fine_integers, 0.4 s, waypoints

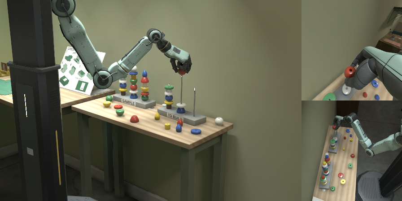R 560 -376 275, 41 15 -90, 35 -94 0, 24, tips 19 25 148, 20 82 150, 8 54 76, -13 52 68. Camera -1237 -1545 738, 76 59 -28, 61 -79 0
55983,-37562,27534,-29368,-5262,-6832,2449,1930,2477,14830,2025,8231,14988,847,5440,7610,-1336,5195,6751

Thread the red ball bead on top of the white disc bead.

55994,-37554,23004,-29373,-5257,-6844,946,2230,4379,14530,2307,6491,14564,849,5450,7612,-1335,5204,6753
